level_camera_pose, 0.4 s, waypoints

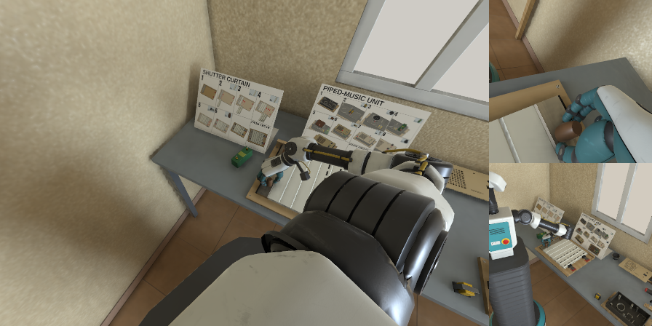R 105 716 419, 0 100 1, -100 0 -9, 29, tips 15 25 124, 24 69 125, 6 69 125, -10 40 66, -21 39 60. Base. Head -42 54. Camera 1542, 0 81 58, 100 0 0
R526679355500600501400500491029t500500500i500500500m500500500r500500500l500500500 B500500500 E500500

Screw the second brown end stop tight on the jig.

R526679355500600501432501427028l500500499
